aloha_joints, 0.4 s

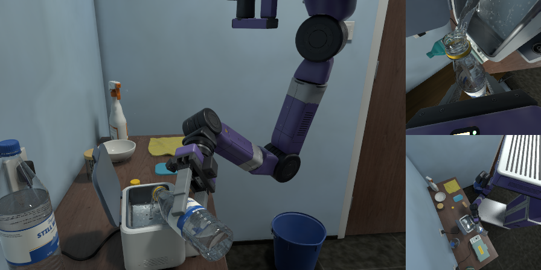R joints -11 9 -60 123 -125 74 74, 320 530 156, -52 77 -37, -12 -50 -86, 60. Torso joints 432. Camera -13 877 501, 61 -71 -35, -76 -65 -1
[-0.185, 0.159, -1.050, 2.152, -2.174, 1.296, 1.299, 0.54, 0.432]

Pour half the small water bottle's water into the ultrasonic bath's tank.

[-0.181, 0.152, -1.046, 2.151, -2.157, 1.291, 1.295, 0.49, 0.432]
